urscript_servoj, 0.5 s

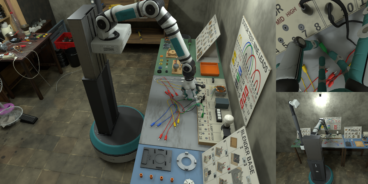R joints 15 64 87 3 21 154, 639 -145 38, 13 -2 -99, -98 -14 -13, 36, tips 0 -26 146, 113 -37 129, 15 21 147, -15 21 147, -111 -36 131. Torso joints 840. Base. Camera 557 -1238 1017, -19 73 -66, 98 20 -7
servoj([0.2553, 1.1224, 1.5233, 0.0545, 0.3613, 2.6964])
rq_move(197)
set_thumb([0.000, -0.026, 0.146])
set_index([0.113, -0.037, 0.129])
set_middle([0.015, 0.021, 0.147])
set_ring([-0.015, 0.021, 0.147])
set_little([-0.111, -0.036, 0.131])
set_torso([0.840])
set_base([0.000, 0.000, 0.0000])

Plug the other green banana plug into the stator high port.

servoj([0.2532, 1.1797, 1.4921, 0.0170, 0.3244, 2.7139])
rq_move(207)
set_thumb([0.000, -0.022, 0.146])
set_middle([0.012, 0.017, 0.147])
set_ring([-0.012, 0.017, 0.146])
set_little([-0.114, -0.037, 0.128])
set_base([0.000, 0.000, 0.0004])
